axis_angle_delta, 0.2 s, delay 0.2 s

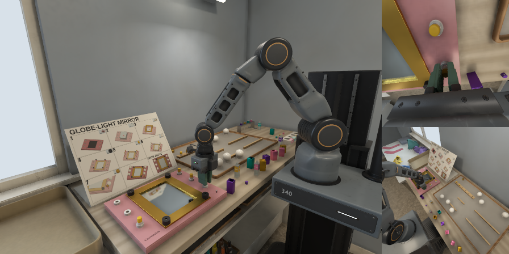R 329 -298 55, 1 0 -100, -100 0 -1, 13. Base. Camera 848 174 450, -67 -70 -25, -72 70 -3

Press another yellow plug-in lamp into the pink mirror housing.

position: -0.1 0.0 -2.2; rotation: 0.76 0.65 0.11 0.3; gripper: 0.0
base: 0.0 0.0 0.0
